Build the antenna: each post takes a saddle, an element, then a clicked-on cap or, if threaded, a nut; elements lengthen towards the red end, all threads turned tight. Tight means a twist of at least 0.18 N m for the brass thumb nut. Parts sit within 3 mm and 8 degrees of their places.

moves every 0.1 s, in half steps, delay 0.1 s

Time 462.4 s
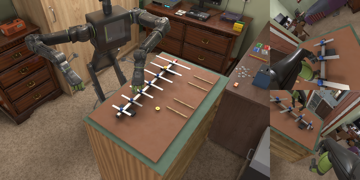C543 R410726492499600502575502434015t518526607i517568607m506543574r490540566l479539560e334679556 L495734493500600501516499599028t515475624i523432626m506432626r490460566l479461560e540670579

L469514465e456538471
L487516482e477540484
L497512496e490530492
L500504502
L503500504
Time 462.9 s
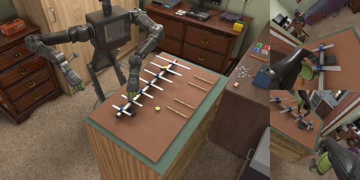C543 R410726493499600502575502434015t518526607i517568607m506543574r490540566l479539560e334679556 L490738487500600501516499599028t515475624i523432626m506432626r490460566l479461560e534678575

hold
hold
L502506502
L504516501e497522496
L504518501e498526500
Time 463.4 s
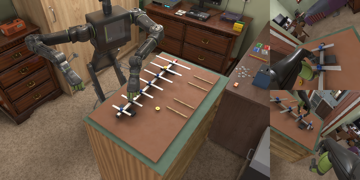C543 R410726492499600502575502434015t518526607i517568607m506543574r490540566l479539560e334679556 L491740487500600501516499599028t515475624i523432626m506432626r490460566l479461560e535680575

L502516502e498528500
L501514504e495522497
L501512504e496518499
Le495510497
hold
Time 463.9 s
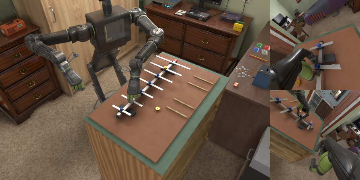C543 R410726492499600502575502434015t518526607i517568607m506543574r490540566l479539560e334679556 L491743487500600501516500599028t515475624i523432626m506432626r490460566l479461560e535685575

hold
hold
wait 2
Lt500495500i500505500m500506499
hold
Li500506500m500506500
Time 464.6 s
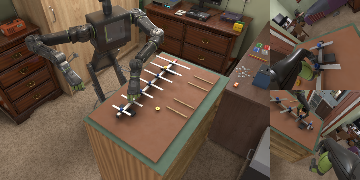C543 R410726492499600502575502434015t518526607i517568607m506543574r490540566l479539560e334680556 L491744487500600501516499599023t515473624i523434626m506435625r490460566l479461560e535685575

Lt500496500i500506500m500505500
Lt500496500i500506500m500505500
Lt500496500i500506500m500505500
Lt500501500i500501499m500505500
L501498504m500505500
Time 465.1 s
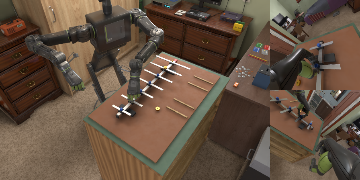C543 R410726492499600502575502434015t518526607i517568607m506543574r490540566l479539560e334680556 L491743487500600501516499599012t515469625i524441626m506442626r490460566l479461560e535685575

Lt500494498i499506498m500502498
Lt501488497i499508498m500503497r500500497l500500497
Lt501487497i499509498m500504497l501500497
L501494504t501490497i499507498r500500497e496508499
L501490504r500500497l501499498e495508497
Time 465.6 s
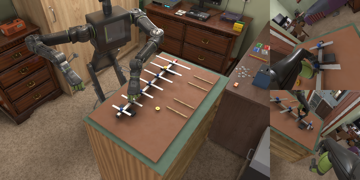C543 R410726492499600502575502434015t518526607i517568607m506543574r490540566l479539560e334680556 L491744487500600501516499599010t515467624i524442626m506443625r491460563l479461557e535685575

L500490502t501490497i498508497l500500498e496510499
L501488504t501488497i498509497m499506497r500500497l500500498e498506498
Lt502487496r499500497l500500498e498500498
Lt502486496i498510497m499507497l500499498
Lr500499498l500499498
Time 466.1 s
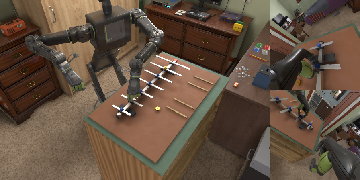C543 R410726492499600502575502434015t518526607i517568607m506543574r490540566l479539560e334680556 L491743487500600501516499599010t515467624i525442626m506443625r490460559l479460554e535687576

Lr500499498l500499498
L499494504t501493498i498505498m500503498r500500499l500500499
L499498504t499500500i499500500m500499500r500501501l500501501
Lt500502500i500497500m500497500
L501496504t500504500i500496500m500496500
L500486502t500510500i501488499m500488500r500500502l501500502
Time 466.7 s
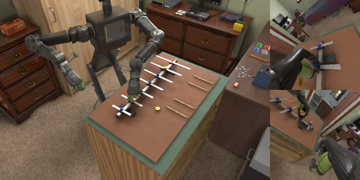C543 R410726493499600502575502434015t518526607i517568607m506543574r490540566l479539560e334680556 L491743487500600500516500599014t515469625i525440626m506441625r490460558l478460553e535687576

L500472502i499489499m500488500l501501502
L501472504t500505500i499493499m500492500r500499504l501502503
Lr500500504
L501496504r500501503l500500502
Li500501500r500500502
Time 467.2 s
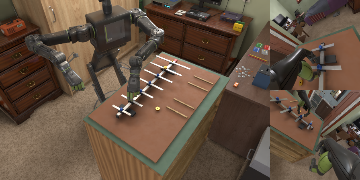C543 R410726492499600502575502434015t518526607i517568607m506543574r490540566l479539560e334680556 L491738487500600500516500599033t515477625i524429625m506429625r490460563l479462557e535685576

Lr500500502l500500501
L506498501t500507500i500493500m501493500l500500502
L514496499500498500500r500500502
L532494498500494500500
L554494494500488500500l500499501
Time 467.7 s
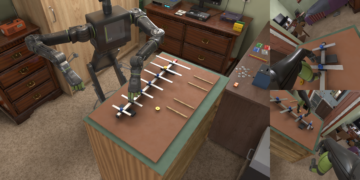C543 R410726492499600502575502434015t518526607i517568607m506543574r490540566l479539560e334680556 L494738486500600501514499599046t515483625i524423625m507423625r490460566l479462559e536685576

L577498488500484500500
L592502483500480500500
L601510484500480500500
L603516483500480500500
L591524485498482500500
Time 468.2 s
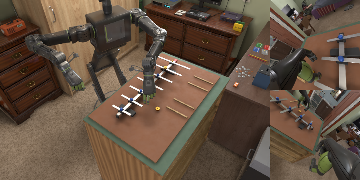C543 R410726492499600502575502434015t518526607i517568607m506543574r490540566l479539560e334680556 L519740481500600501496499600047t515484625i524422625m507422625r490460566l478461560e540687578

L575530488498484498500e494512499
L553530492500488498500
L532524496
L514518499500498500500
hold
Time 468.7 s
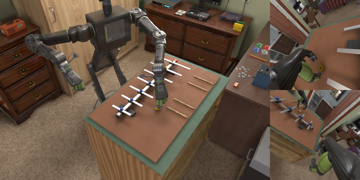C543 R410726492499600502575502434015t518526607i517568607m506543574r490540566l479539560e334679556 L532748479500600501487499599047t515484625i524422625m507422625r490460566l478461560e538691578

hold
hold
hold
L501510504t500494500i500505500m500505500
L501526504
L499532504t500494500i500505500m500505500
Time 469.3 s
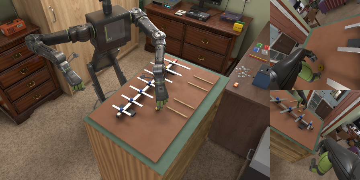C543 R410726493499600502575502434015t518526607i517568607m506543574r490540566l479539560e334679556 L532751479500600501487499599039t515480625i524426625m507426625r490460566l478461560e537692578

L499530504498498500500t500495500i500504500m500505500
L500522502t500496500i500504500m500505500
L500516502t500496500i500504500m500505500
L499508504t500495500i500504500m500505500
L499502504t500495500i500504500m500505500
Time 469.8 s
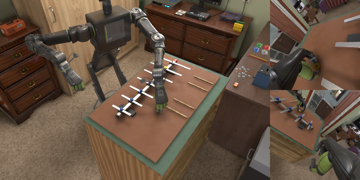C543 R410726492499600502575502434015t518526607i517568607m506543574r490540566l479539560e334679556 L532757479500600500486500599026t515474625i524432625m507434625r490460566l478461560e536696578

Lt500495500i500504500m500505500
L501498504500498500500t500501500i500504501m500501500
L501498504500500500500t500498499i499500500m500502499
Lt501492498i499501499m499504498r500499499l501500499
Lt501486496i499503498m499506498r500500497l501500497
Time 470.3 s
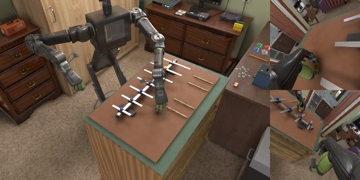C543 R410726492499600502575502434015t518526607i517568607m506543574r490540566l479539560e334679556 L532758479500600500486500599022t515472625i523435625m506436625r490460566l479461560e536696578

L500494502t501483495i500506498m499507497
L500488502t501485496i500507498r500500497l501500497
L501480506i499507498m500508497r500500497l500500497
L505464517500496500500
L510450531500488500500t500487496r499500497l500500498
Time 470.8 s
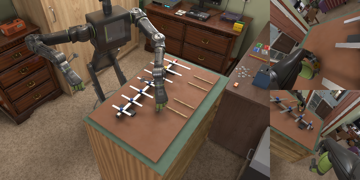C543 R410726492499600502575502434015t518526607i517568607m506543574r490540566l479539560e334679556 L532753480500600500485500599020t515470624i524435625m506437625r491460561l479461555e539694579

L519444558500478500500r499500497l500499498e568456540
L528442584500468500500e581448554
L535450603500460500500r500499498l500499498
L537458613500456502500
L540470617502454502500
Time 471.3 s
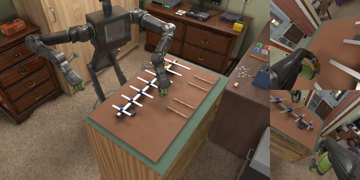C543 R410726493499600502575502434015t518526607i517568607m506543574r490540566l479539560e334679556 L539741499500600500459500591020t515470624i523435625m506437625r490460558l478460552e556684591

L540478619502452500500r500499499l500499499
L540484621502452500500e543484567
L541488623502452502500e539484570
L541492623502452502500t499486496r500499499
L541490623502452500500
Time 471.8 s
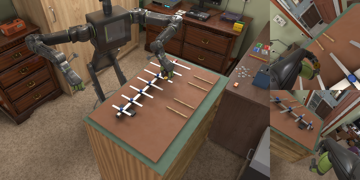C543 R410726493499600502575502434015t518526607i517568607m506543574r490540566l479539560e334679556 L549736532500600500424500564020t515470624i523435625m506437625r490459557l478459551e570679611

L541488623502452500500
L540490621502452502500e522494573
L541492623502452502500e519496580
L542492620502452502500e513498581
L539492615502456502500e509502582
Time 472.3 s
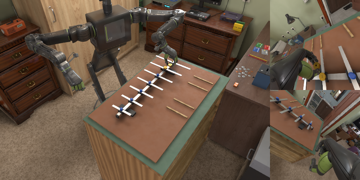C543 R410726492499600502575502434015t518526607i517568607m506543574r490540566l479539560e334679556 L561734568500600499402500520020t514470624i523435625m506436625r490458556l478459551e578679638

L533490602502460500500e503500571
L524494575502470500500e502500555
L517498548504482501500e498500531
L508498523
L501500508502496502500
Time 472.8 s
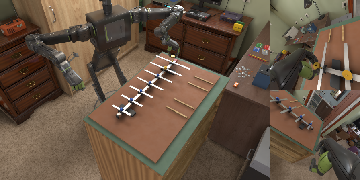C543 R410726493499600502575502434015t518526607i517568607m506543574r490540566l479539560e334679556 L567732586500600500400500497020t514470624i523435625m506436625r490458556l478459551e578679650

L500498500500498500500
hold
hold
L500506502
L502512502
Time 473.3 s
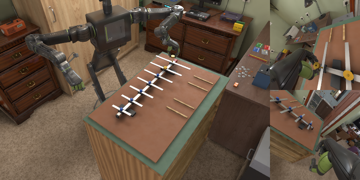C543 R410726493499600502575502434015t518526607i517568607m506543574r490540566l479539560e334679556 L566733586500600501400500496020t514470624i523435625m506436625r490458556l478459551e578679651

L502522500
L500530500
L500530502
L500526502
L500518502
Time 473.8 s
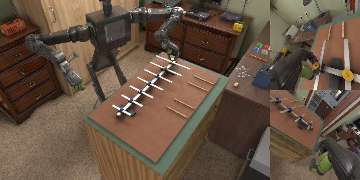C543 R410726493499600502575502434015t518526607i517568607m506543574r490540566l479539560e334679556 L567740586499600501400499496020t514470624i523435625m506436625r490458556l478459551e578682650

L500510502
L500504502t501487496i499507498r499499500
hold
hold
L500500502500546500500
L500500502500592500500
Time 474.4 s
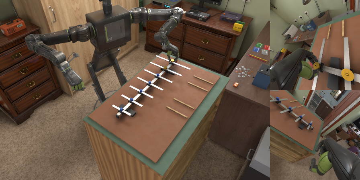C543 R410726493499600502575502434015t518526607i517568607m506543574r490540566l479539560e334679556 L567742586500600501400500496020t514470624i523435625m506436625r490457556l478459551e578683650

L498500502500606500500t501487497i500506499m500506498
L498500502500606498500
L498500502500600498500
L498500502500592500500
L498500502500584502500
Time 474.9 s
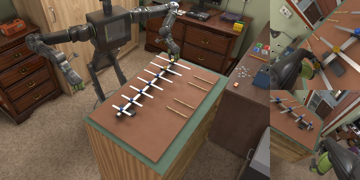C543 R410726493499600502575502434015t518526607i517568607m506543574r490540566l479539560e334679556 L566742586501600501436500577020t515470624i524435625m506436625r489457556l478459551e572682677

L500500502500576500500
L500500502500572500500
L500500502502572500500
L500500502502572500500
L500500502500572500500
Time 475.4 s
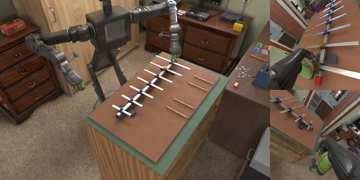C543 R410726493499600502575502434015t518526607i517568607m506543574r490540566l479539560e334679556 L567742586502600501511499599020t515470624i524435625m506436625r489457556l478459551e569682683

L500500502500578500500e520496464
L500500502502586500500
L500500502502594500500
L500500502500602500500e528498420
L500500502500606500500
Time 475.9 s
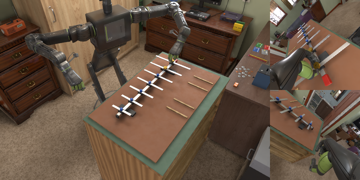C543 R410726493499600502575502434015t518526607i517568607m506543574r490540566l479539560e334679556 L567742586501600500579499562020t515470624i524435625m506436625r489457556l478459551e575681667

L500500502502608498500
L498500502502608498500e513498404
L498500502502608498500
L500498502502608498500
L500500502502608500500e498494423
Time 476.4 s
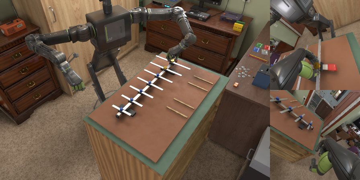C543 R410726493499600502575502434015t518526607i517568607m506543574r490540566l479539560e334679556 L567742585500600498594499465020t514470624i524435625m506436625r489457556l478459551e578681643

L500500502502594500500
L501498504500552498500
hold
L503500504500502500500
hold
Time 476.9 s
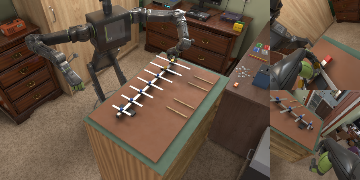C543 R410726492499600502575502434015t518526607i517568607m506543574r490540566l479539560e334679556 L567742585500600499562499421020t515470624i524435625m506436625r489457556l478459551e577680635

hold
L501500504500492500500t501492498i499505499m500504499
L501500504500480500500t500498500i500501500m500501500
L501500504498450500500t500501500i500498500m500498500
L501500504498418500500t500503500i500496500m500496500e505500552
